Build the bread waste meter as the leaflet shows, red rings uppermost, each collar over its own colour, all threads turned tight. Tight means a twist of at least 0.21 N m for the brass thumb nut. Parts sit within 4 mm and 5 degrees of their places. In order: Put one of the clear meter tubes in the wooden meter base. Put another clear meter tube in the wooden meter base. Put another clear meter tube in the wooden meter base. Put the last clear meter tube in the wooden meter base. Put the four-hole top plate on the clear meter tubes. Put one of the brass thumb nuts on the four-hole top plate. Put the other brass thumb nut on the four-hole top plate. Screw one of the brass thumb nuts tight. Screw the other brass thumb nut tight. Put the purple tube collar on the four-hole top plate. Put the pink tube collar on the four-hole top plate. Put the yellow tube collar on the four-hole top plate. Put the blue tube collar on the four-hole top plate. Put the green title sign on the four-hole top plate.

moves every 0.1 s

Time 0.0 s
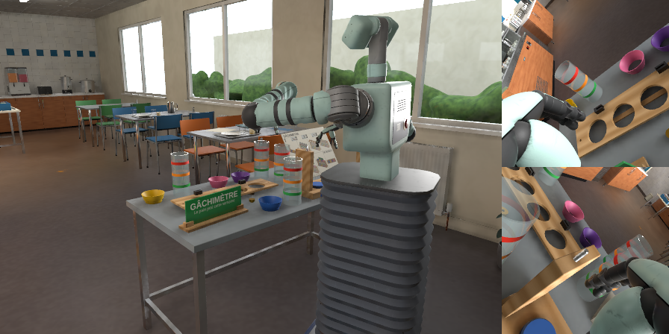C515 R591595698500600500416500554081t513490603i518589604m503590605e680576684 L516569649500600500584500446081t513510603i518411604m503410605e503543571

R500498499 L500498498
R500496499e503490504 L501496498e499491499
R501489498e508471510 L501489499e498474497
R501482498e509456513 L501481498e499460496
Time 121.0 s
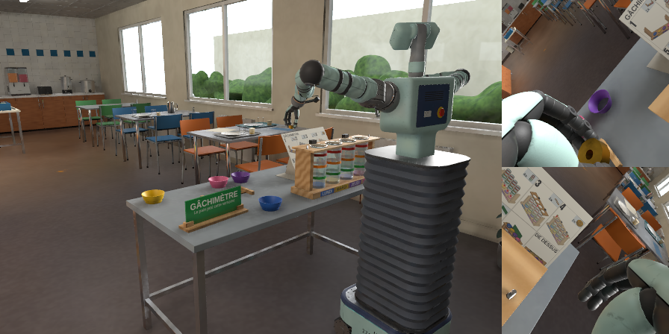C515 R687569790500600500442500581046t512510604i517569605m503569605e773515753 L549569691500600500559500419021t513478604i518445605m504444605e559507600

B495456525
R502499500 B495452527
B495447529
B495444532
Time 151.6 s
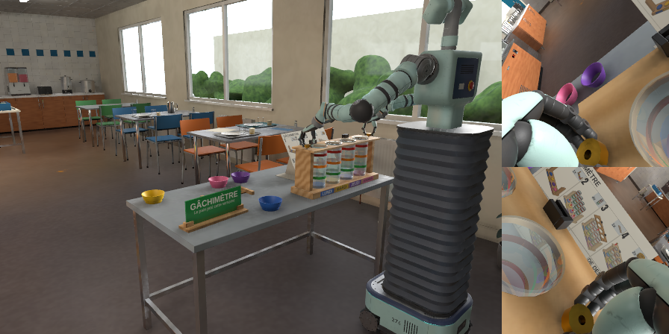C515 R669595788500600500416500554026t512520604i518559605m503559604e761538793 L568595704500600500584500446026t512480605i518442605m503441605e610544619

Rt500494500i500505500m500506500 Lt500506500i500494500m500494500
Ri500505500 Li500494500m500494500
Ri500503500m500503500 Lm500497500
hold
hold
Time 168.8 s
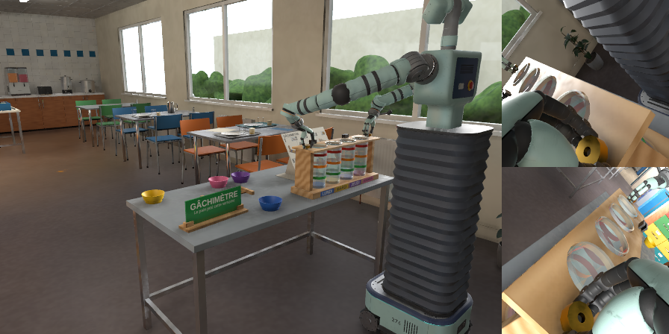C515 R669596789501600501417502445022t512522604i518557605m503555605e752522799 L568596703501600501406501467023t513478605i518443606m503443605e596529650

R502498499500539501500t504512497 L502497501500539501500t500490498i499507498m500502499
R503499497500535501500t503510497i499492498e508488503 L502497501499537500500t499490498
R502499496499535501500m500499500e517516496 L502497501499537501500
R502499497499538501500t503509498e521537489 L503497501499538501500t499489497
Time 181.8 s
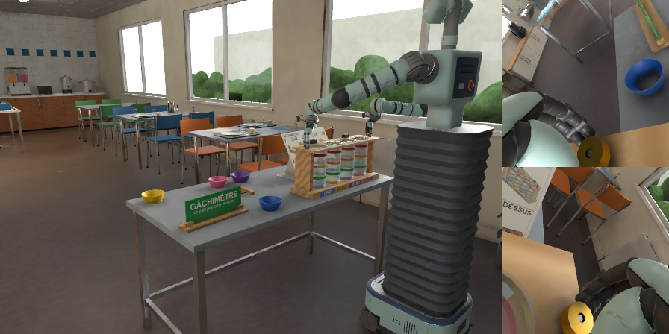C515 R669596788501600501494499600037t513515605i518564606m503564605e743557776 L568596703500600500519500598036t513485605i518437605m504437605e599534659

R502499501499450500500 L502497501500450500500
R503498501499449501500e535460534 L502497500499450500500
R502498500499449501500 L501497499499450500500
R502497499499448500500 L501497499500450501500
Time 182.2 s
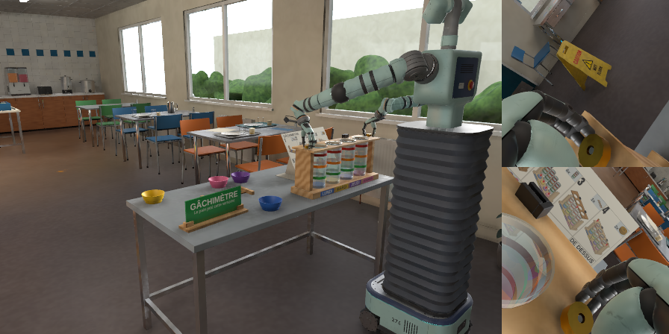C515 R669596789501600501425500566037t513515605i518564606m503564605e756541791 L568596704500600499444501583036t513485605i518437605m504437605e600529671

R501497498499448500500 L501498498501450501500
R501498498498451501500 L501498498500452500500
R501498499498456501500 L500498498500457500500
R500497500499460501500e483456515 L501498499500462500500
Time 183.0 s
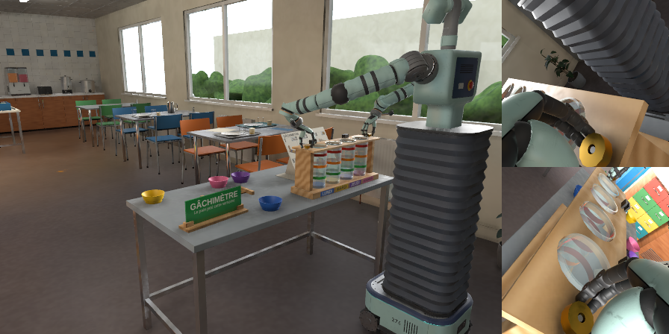C515 R669596789501600501411501455037t513515605i518564606m503564605e754520800 L567596704500600500403500477036t513485605i518437605m504437605e597529658

R501498499499454500500 L503498498500456500500e497498449
R501499498499450500500 L502499498501451500500
R500498499499449500500 L501499498501450500500
R500498499500449500500 L501498498501450501500
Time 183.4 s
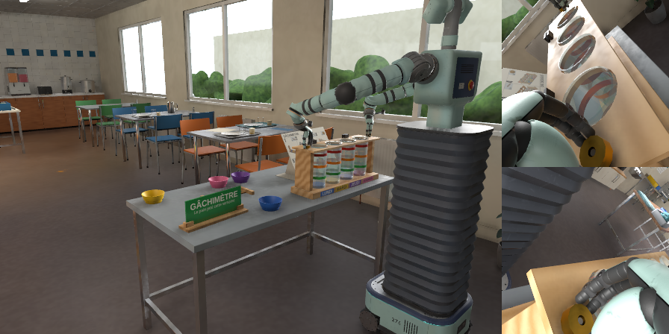C515 R669596788499600499474499403037t513515605i518564606m503564605e741526796 L567596703501600499451499413036t513485605i518437605m504437605e597528635

R500499499501449500500 L502498499501450501500
R501499500501454499500 L503498499501455501500e501479473
R501498500501461499500 L503499499501462501500
R502499500501465499500 L504498500501466501500
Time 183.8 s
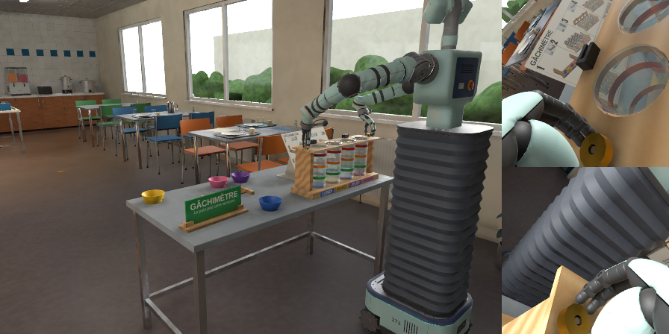C515 R669596788499600498533499406037t513515605i518564606m503564605e723527789 L567596703500600499509499400036t513485605i518437605m504437605e597519622

R502499501502466499500 L505498500501467500500e500491494
R501498501502466499500 L505498501501467500500e507516491
R502499500502465499500 L503498500500466500500e511529491
R502498499502460500500 L501498499500460501500
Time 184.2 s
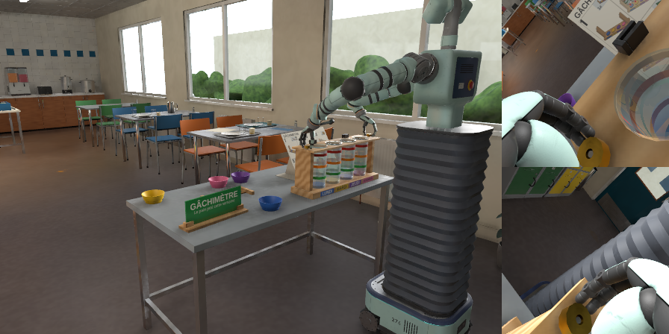C515 R669596788500600499581499442037t513515605i518564606m503564605e714526784 L568596703501600499563499422036t513485605i518437605m504437605e600522619

R501498500501454500500e489496493 L501498499500453501500
R502499501501450500500 L501498500500450502500
R502499500501449500500 L501498500499449502500
R501499500501450500500 L502498501499449501500
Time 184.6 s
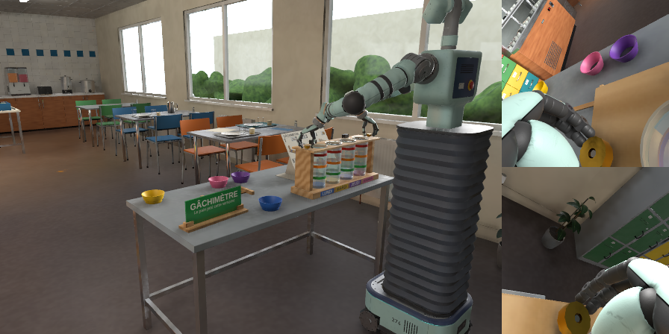C515 R669596788500600499600500505037t513515605i518564606m503564605e713526783 L567596703500600501598500478036t513485605i518437605m504437605e603537625

R501499501501451500500e512506506 L503498501499450500500e508531540
R502499500501466500500 L503498500498465501500
R502498499500487500500 L503498500498486501500
R501498499500497500500
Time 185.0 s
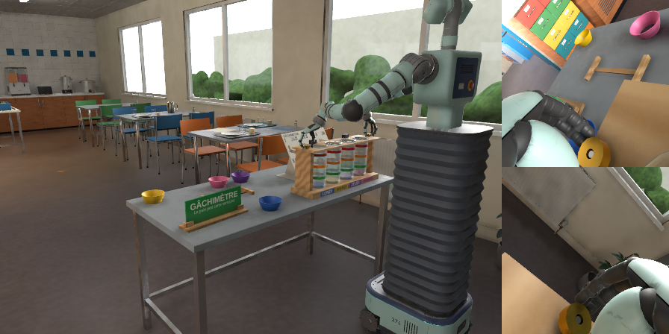C515 R669596788501600500585500553037t513515605i518564606m503564605e717528786 L568595703500600500596500529036t513485605i518437605m504437605e606546636

hold
hold
hold
Rt500505500i499494500m500496500 Lt500494500i500504500m499504500
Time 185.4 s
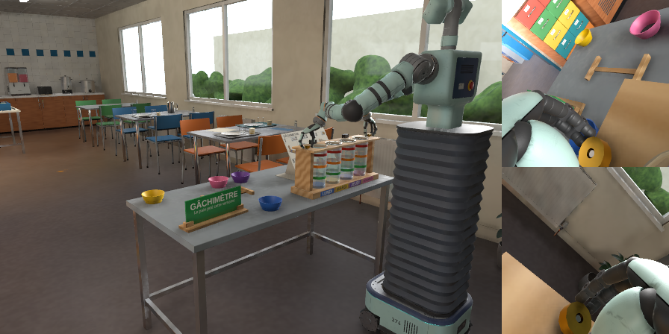C515 R669596788501600500585499553037t513515605i518564606m503564605e717528786 L568596703500600500596500529036t513485605i518437605m504437605e606546637

Rt500506500i499493500m500495500 Lt500493500i500505500m499505500
Ri500493500m500495500 Lt500493500i500505500m500505500
Rt500505500m500495500 Lt500498500
Rt500510498i500492498m501497499 Lt501490497i500506498m500502499
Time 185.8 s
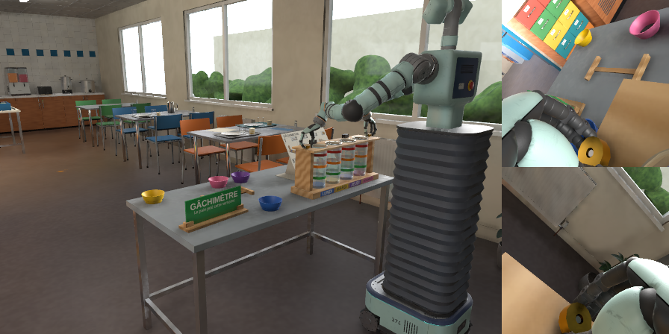C515 R669596788501600500585499553025t513520605i518558606m503557605e717528786 L568596703500600500596500529026t513480605i518442606m504442605e606546637

Rt502522493i499485495m501494498 L501499499t501483495i500509497m500503498
R502499499500507500500t503527490i499481493m501494497 L501499499500506500500t501488497i500506498m500502499
R502499499500526500500t502521492i499484494m500496498 L501498499500525500500t501487496i500507498
R502498500500543500500t503520494i499484495m500496499 L500498499500543500500t501482494i499510497m500503499
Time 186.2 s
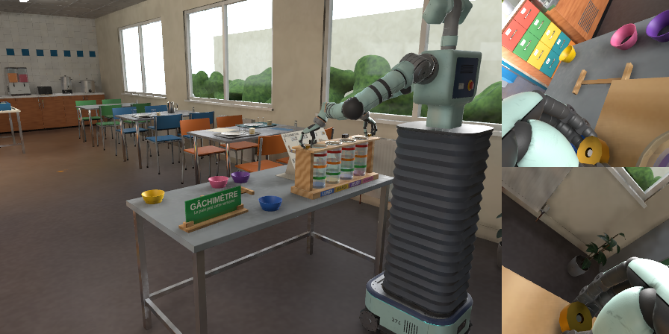C515 R669596788501600500596499528021t512522604i518556605m504555604e715527785 L568596703500600499600500503023t513478604i518443605m503443604e605543632

R502498500500550500500t503517495i499486496m500497500 L500498498501550500500t501479493i499512497m500505499
R501498499500551501500t503516496i499488497m500498500 L500498498501551500500t502475491i499514496m500506498e492465470
R501498499500551500500t503514497i499490498m500499500 L501498499500552500500t502472489i500516495m500507498
R502498500500548500500t502510498i499492498m500501500 L501498499500550500500
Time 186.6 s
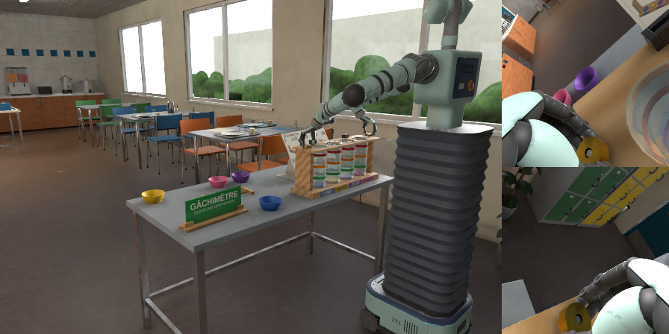C515 R669596788500600500588499453022t513521605i518556606m504555605e712525783 L568596703500600499573499432021t514477604i518444605m503443604e601529620

R502499500500542500500t501508498i499494498 L500498499501543499500t501475490i499515495m501506498
R502499500500537500500t501506499i500495499m500502501 L500498499501537499500t500478492i499512496m501505498e490472506
R502498500500535501500t502505499i500496499m500501500 L500498499501535500500t499482494i499510497m501504499
R502498500500535501500t502508499i500495499 L499498500500534500500t499484495i499509497
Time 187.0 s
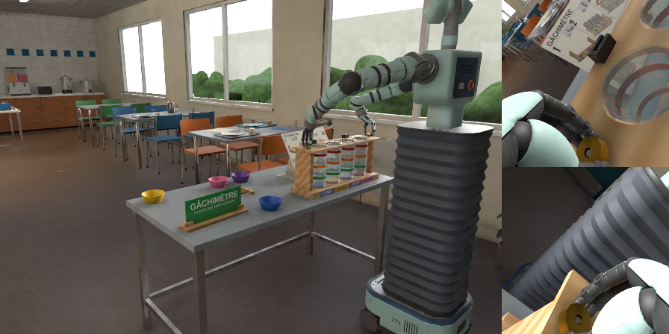C515 R669596788500600500548500412024t512520605i518556606m504556605e718525787 L568596703500600499524499403021t514477604i518443605m504443605e598517621

R502499500499535500500m500499500 L499498500500534500500m500504499
R501499500499538500500t503510498i499494498m500499500 L499497500501538500500t499485496i499509498
R502499499500544501500t503509498e538499517 L499497501501545499500
R502498500500548501500t503508498 L499498501501550499500t498484495
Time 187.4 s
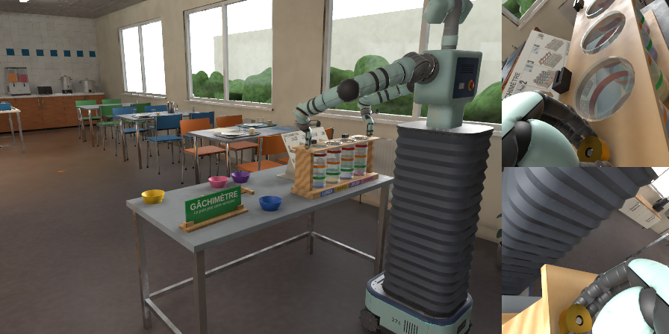C515 R669596788501600500486501401023t512520605i517556605m504556605e731525794 L568596703500600499462500407022t514477604i518443605m503443605e597524627

R502498500500550501500 L500498501501551500500
R502499500500550501500t503511498i500493499 L501498502500551500500t497486496m501503499
R502499500500550501500t503513497i500491498m500498499e538488508 L501498502500551500500
R502498500500547501500t503514497 L501497502500547500500
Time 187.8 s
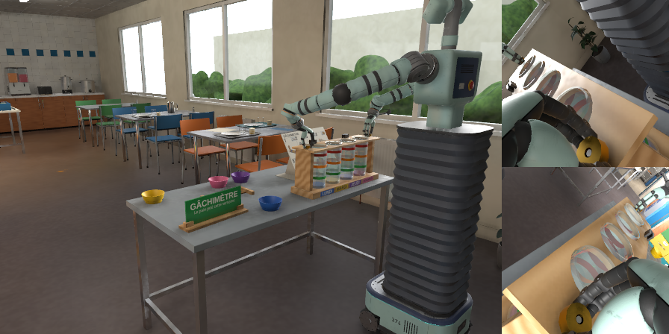C515 R669596789501600501421502439022t513521604i518556606m504556605e749522799 L568596703501600501408501460022t513477604i518443605m504443605e596529648

R502498499500538501500t503512497 L501497502500538501500
R502498499500532501500t503510498i499492498m500499500e500472506 L502497502499532501500
R503498498500529501500t503509498e500480504 L502497502499531500500
R502499496499530501500e515514497 L502498502500533500500
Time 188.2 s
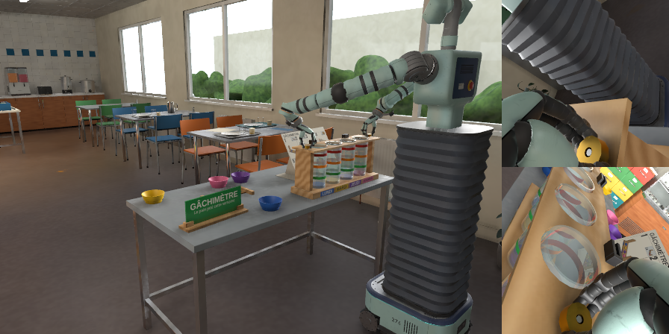C515 R669596788501600500401501484023t512521605i517556606m504556605e753512801 L567596703501600500401501510022t513477604i518443605m504442605e598529665

R502499497499533501500t502508498i500493498e524541490 L503497502500534501500
R502498499501537500500t504508499m500499500 L504497502500536501500
R502499499501543500500t504507499 L503498501500543500500
R502498499501549501500t504508498m500498499 L503497500500549500500
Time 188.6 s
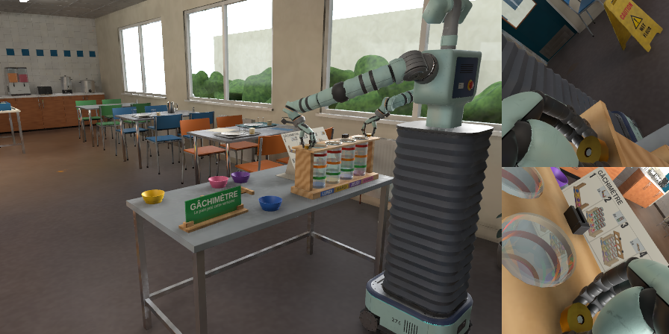C515 R669596788501600499410501544023t512521605i518557606m503557605e760529797 L567596703501600500424501565022t513477604i518443605m504442605e601528674

R502498499501551501500i499492498 L504497501500551501500
R501498499501551500500 L503498500500551501500
R501498499501551499500t503509498 L503497500500551500500
R502498499501551499500t503513497i499490497m500498499 L503497500500551500500t498487496i500509497
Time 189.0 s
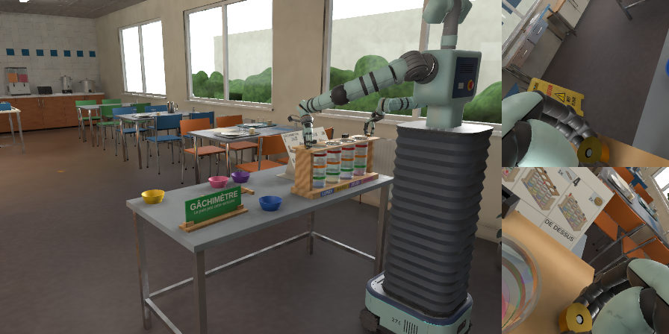C515 R669596789500600498467501595023t514521604i518556606m503556605e752545788 L567596703500600500493500600022t513477604i518443605m504442605e599531666

R502498498502551499500t503515496i499488497m500497499e462535466 L503498499500551500500e498510473
R501498498502546499500t502516496e464535459 L503498499500546500500i499508497
R501498498501526499500 L503497499500527500500
R502498498501508499500t503515497i500489497 Lt500485495i499509497m500505498
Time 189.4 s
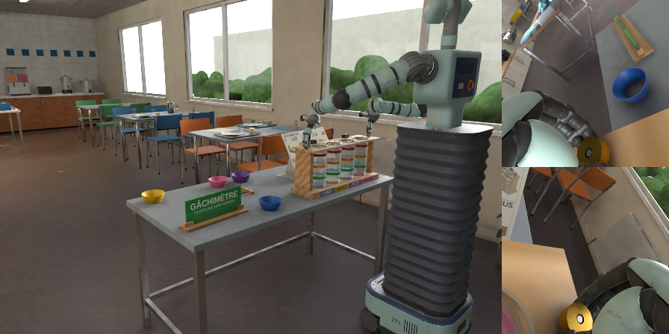C515 R669596788500600500519500598022t513522604i517557606m503556605e740558773 L567596703500600500544500590022t513478604i518443605m504442605e599535656

Rt503512497i500489497m500498499 Lt500482494i499510497
R502498499500500499500t502509498i500491498m500499500 Lt500481494i499511497m500506498
R502498499t502507499i500492498 Lt500478492i499514496m500508497
Rt502505499i500493498m501500500
Rt502504499i500494498 L502498499
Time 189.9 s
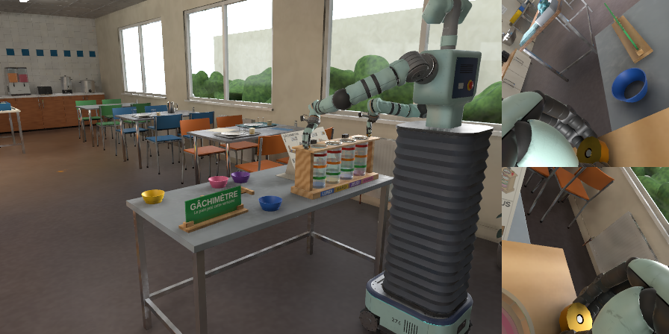C515 R669596788500600500520500598023t513521605i518557606m503556605e739559772 L567596704500600500544500590021t513477604i518444605m504443604e599535656

Lt500478493
Rt501505499
hold
Rt500504499i499495499 Lt500483494i500511497m500506498
Rt500501500i500498500 Lt500493498i500504499m500502499
Rt500499500i500501500m500501500 Lt500501500i500499500m500499500
Rt500499500i500501500 Lt500501500m500499500
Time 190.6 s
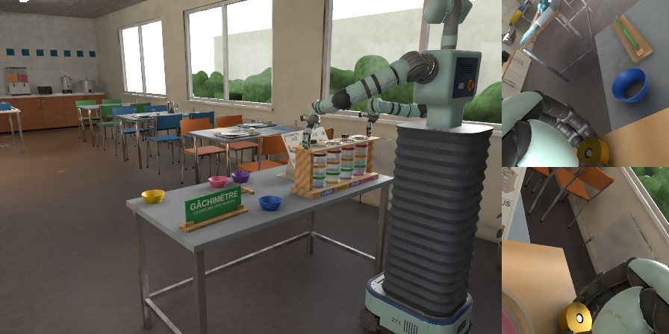C515 R669596788500600500520500598025t514520605i518558606m504557605e739559772 L567596703500600500544500590023t513478604i518443605m504442604e599535656

Rt500498500i500502500m500502500 Lt500501500i499498500m500498500
Rt500497500i500502500m500503500 Lt500502500i499498500m500498500
Rt500495500i500506499m500505500 Lt499506500i500495500m500495500
Ri500504499 Lt499507500i500495500
Rm500503500 Lt499505500i500497500
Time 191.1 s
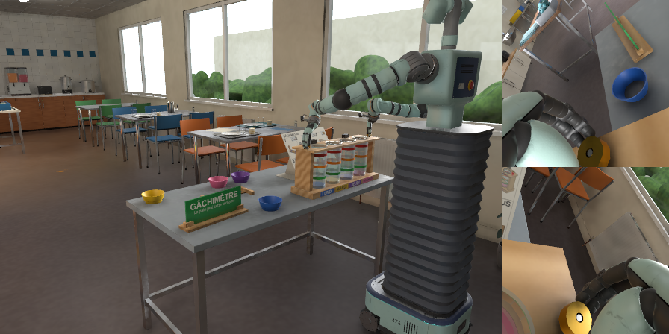C515 R669596788500600500520500598035t513515605i518564605m504562605e739559772 L568596703500600500544500590036t513485605i518437605m504437605e599535656

Lt500501500
R502499500500498500500t499500500 L501498500500498500500m500500501
R501498500500481500500 L501498499500481500500
R501498500500461501500 L502497499500461500500
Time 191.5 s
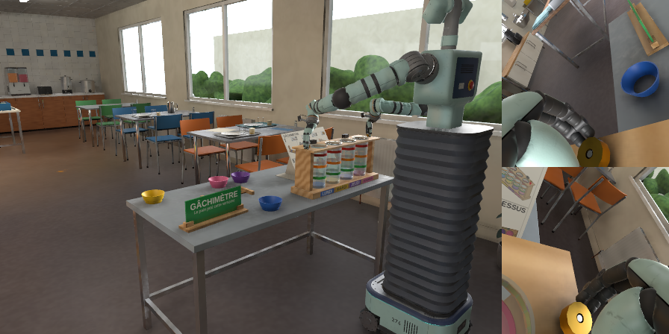C515 R669596788501600501500499600036t513515605i518564605m504563605e741556776 L567596703500600500524500597036t513485605i517437605m504436605e599534658

R502499501499451501500 L503497500500452500500
R503499501499448500500e534461534 L502497501500450500500
R502498500499449500500 L502497500500450500500
R502498499499449500500 L501497499500450500500
